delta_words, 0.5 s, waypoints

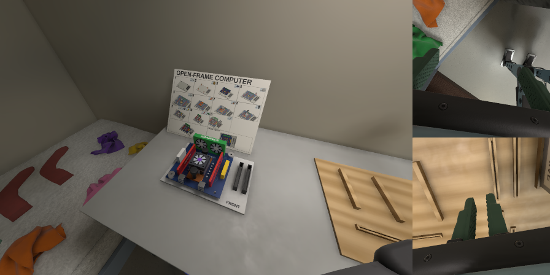R 695 314 179, -1 100 0, 96 1 -29, 16. L -491 342 55, 0 100 -1, 99 0 17, 110. Base. Camera 445, 0 66 75, 100 0 0

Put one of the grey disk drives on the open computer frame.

R right 4 down 7 near 1 cw 3 L right 0 B500500500
